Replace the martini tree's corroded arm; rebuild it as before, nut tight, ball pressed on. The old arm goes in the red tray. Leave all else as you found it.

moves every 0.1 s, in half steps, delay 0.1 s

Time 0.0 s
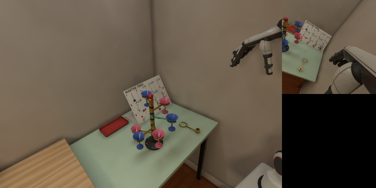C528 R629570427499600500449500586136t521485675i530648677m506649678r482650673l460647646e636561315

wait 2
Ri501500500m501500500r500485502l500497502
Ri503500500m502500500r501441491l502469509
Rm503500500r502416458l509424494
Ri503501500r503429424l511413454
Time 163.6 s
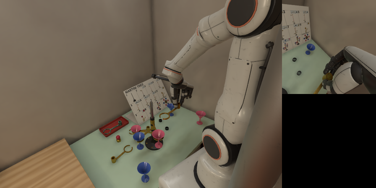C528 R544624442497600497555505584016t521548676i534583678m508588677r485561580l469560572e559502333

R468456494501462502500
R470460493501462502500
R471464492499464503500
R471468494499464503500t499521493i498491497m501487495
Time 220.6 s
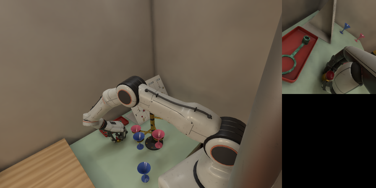C528 R441690443500600501585500552025t521544677i534590678m509590678r486557593l470556583e486565377

R503480501t501510498i499494499m500494499r500500496l501501496
R502458499500498500500i499494499m500494499r500501496
R501430497500492500500r500501496l500501497
R502414495500484500500r500501496l500501497
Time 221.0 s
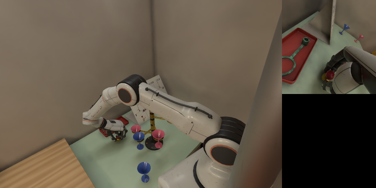C528 R441686443500600501585499553023t522545676i533589678m509589678r486557587l470557578e487562376

R501416493500474500500
R502430490500466500500r500501496l500501497
R500434491500464500500
R500436491499464498500
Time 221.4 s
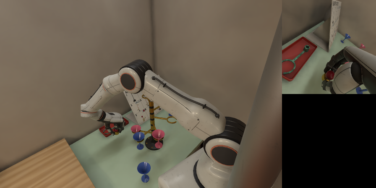C528 R441669442499600501573500568023t522545676i533589678m509589678r486558583l469558575e493546371

R500436491499464498500t500510497r500502498l500501498
R502434490500464500500
R502432490500464500500
R500434491500466500500r499502499
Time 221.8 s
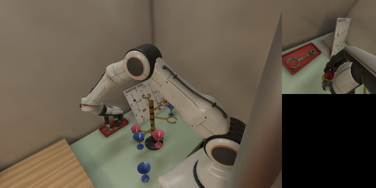C528 R441656440500600500552500586023t521545676i533589678m509589678r486560580l469560572e501532366

R500434491500466500500
R502436490500464500500
R503434492500464500500
R501436493500464500500
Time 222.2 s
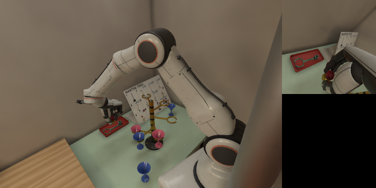C528 R440642438500600501527499596023t521545676i533589678m509589678r486561579l469560572e511521360

R500434491500464500500
R502434490498464501500
R502434490499464503500
R501434493501464502500
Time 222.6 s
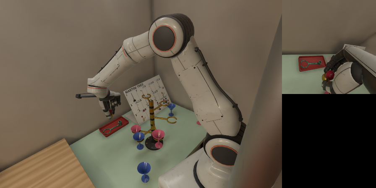C528 R440628436501600501499499600023t521545676i533589678m509589678r486561579l469560572e522513355

R501434493500464500500
R503434492498466501500
R503436492498466501500
R502434490498464501500
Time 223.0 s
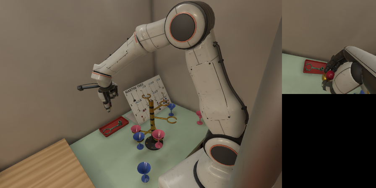C528 R440615435500600501472499596023t521545676i533589678m509589678r486561579l469560572e532508351

R505436491498464501500
R507440492499464503500
R511444490499464503500
R515448490498464501500
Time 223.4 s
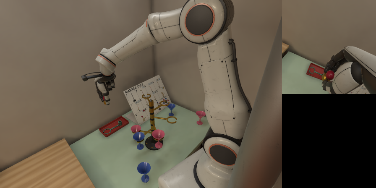C528 R440602432500600501446499584023t521545676i533589678m509589678r486561579l469560572e540505347

R520452490498464501500
R524458490498464501500
R530464489498464501500
R537470489498464501500
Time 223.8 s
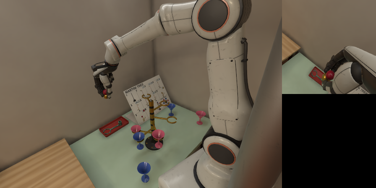C528 R444592430500600501425499566023t521545676i533589678m509589678r486561579l469560572e546504344

R543476488496464500500
R546480489496464500500
R548484490496464500500
R555488489497464499500
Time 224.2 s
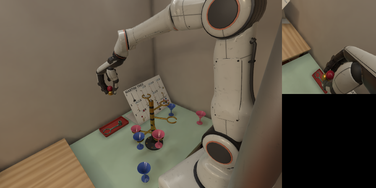C528 R452586428500600501409499542023t521545676i533589678m509589678r486561579l469560572e551503341

R559494489497464499500
R562498490496464500500
R563502491496464500500
R563504491496464497500
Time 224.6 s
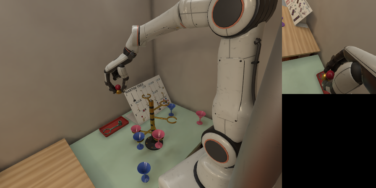C528 R464585426499600502401499516023t521545676i533589678m509589678r486561579l469560572e553502340

R562508494496464497500
R561512497496464497500
R561516501495464498500
R559516502494464496500
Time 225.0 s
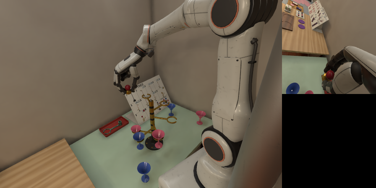C528 R477586426498600502401499488023t521545676i533589678m509589678r486561579l469560572e554503342

R556518506496464496500
R557522507496462497500
R554526509496464497500
R553528512496464497500
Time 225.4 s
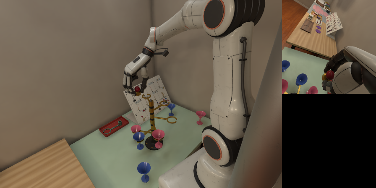C528 R489590427498600502408499461023t521545676i533589678m509589678r486561579l469560572e553504349

R552530515496464496500
R550534515496464496500
R544532516498468496500
R535524512498476496500
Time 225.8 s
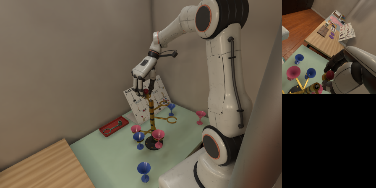C528 R499597431498600501422499438023t521545676i533589678m509589678r486561579l469560572e551506359

R521512505498488496500
R509504500498496496500
hold
hold
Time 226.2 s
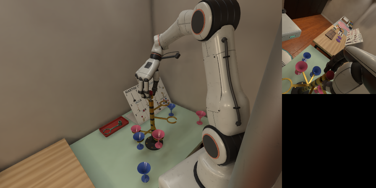C528 R504600433499600501430500429023t521545676i533589678m509589678r485561579l469560572e550508364

hold
hold
hold
R501498497
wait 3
R504508498497498504500
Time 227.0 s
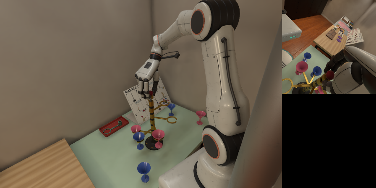C528 R504600433500600500430500429023t521545676i533589678m509589678r486561579l469560572e550508364

R504518500494498505500
R504520500496500504500
R502516499498508501500
R503510496499542498500t501509498m500494497
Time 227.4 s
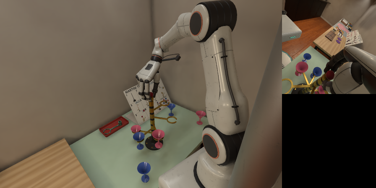C528 R504603433497600497430496429023t521545676i533589678m509589678r486561579l469560572e550509367

R503502496499580498500
R502500495499600498500
R503500496499604498500
R503500496502594499500
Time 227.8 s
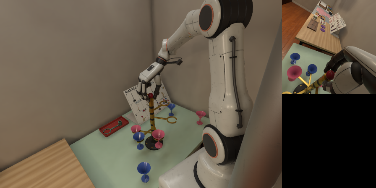C528 R504605433498600496404497471023t520544676i533588678m509588677r485561579l469560572e554505355

R502500495502590499500
R503500496502578499500
R503500496504564498500
R503500496504556498500t503510498m499494499
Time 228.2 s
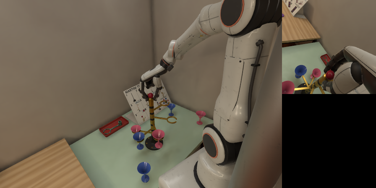C528 R504605433497600495407499536023t520544676i533588678m509589677r485561579l469560572e558502335

R503500496502554499500
R503502496501548497500
R501502497501540497500
R501502497501536497500
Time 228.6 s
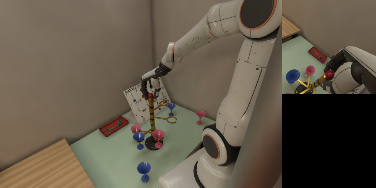C528 R504605432497600496428500570023t522545676i534589678m508589678r485561579l469560572e561502324

R501502497501536497500
R501502497501536497500
R501502497499534498500
R501502497499534498500
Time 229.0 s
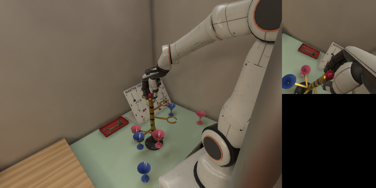C528 R504605432497600497450501587023t522545676i534589678m508588678r485561579l469560572e564503319

R501502497499536498500
R501502497499536498500
R501502497499536498500
R501502497499536498500
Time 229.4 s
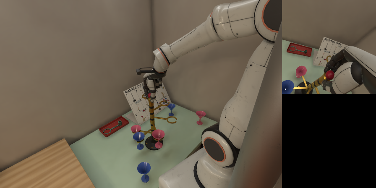C528 R505605432497600497475502597023t522545676i534589678m508588678r485561579l469560572e566503319

R501502497498540496500t500509498i499494498
R499502498498552496500
R500502500498560496500
R502502499498568496500
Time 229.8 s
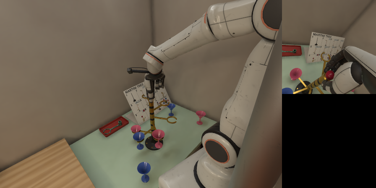C528 R505605432496600498508503600023t522545676i534589678m508588678r485561579l469560572e566503323

R502502499496584496500
R500502500496596496500
R500502500496602496500
R502502499496602496500
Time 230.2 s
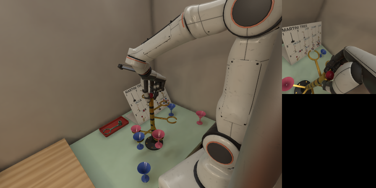C528 R504605432496600498564504577023t522544677i534588677m508588678r485561579l469560572e556502335

R502502499496602496500
R502502499494602496500
R502502499494602496500
R502502499495602498500
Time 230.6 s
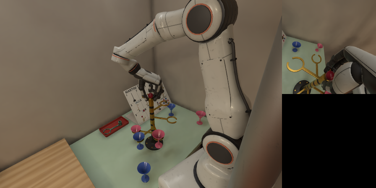C528 R504605432497600499599503511023t522544677i534588677m508587678r485561579l469560572e540506352

R504502498495602498500
R504502498495590498500
R504502498496552500500
hold
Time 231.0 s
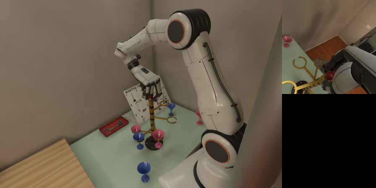C528 R504605433498600499581501441023t521544677i534588677m508587678r485561579l469560572e533513368

hold
Ri500496499m500496498
Rt500504499i500498500m500498499
Rt500499500i500501500m500501500
Rt500499500
Rt500499500i500502500m500502500
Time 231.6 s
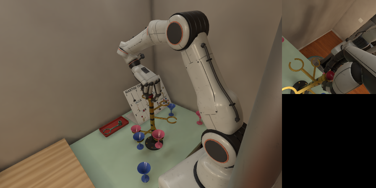C528 R504605433497600498577501436024t521543677i534588677m508588678r485561579l469560572e533514369

Rt500498500i500503500m500503500
Rt500496500i500504500m500504500
Rt501492499i500508500m500508500r500498506l501498505
Rt501494500i500506501r500498505l501496507
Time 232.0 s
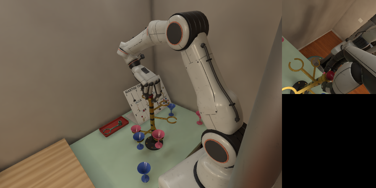C528 R504605432497600497577501436030t521540677i534591677m508591678r485561579l469560572e533514369

Rt501497500m501505500r500497509l501497509
Rr500500505l500500505
R502498499504470498500r500501505l500501504
R501498497507428496500r500500503l501500502
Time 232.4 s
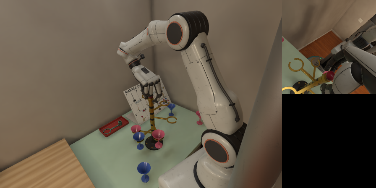C528 R504605432497600497577501436042t521534677i534598678m509598678r486558588l469556581e533514369

R497496495507404496500i500501500r500500503
R500496496504398498500r500499502l501499501
R501496497502398499500r500499502l500499501
R502498499502398499500l500499501
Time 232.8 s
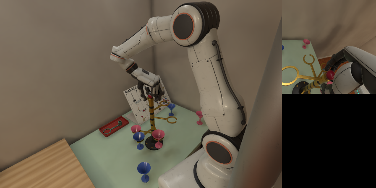C528 R504606432499600500600501494042t522534677i534598678m509598678r486559592l470556583e537508356

R501498497502396499500r500499502l501499501
R503496496502396499500l501500501
R503496496503398501500
R503498496501398502500
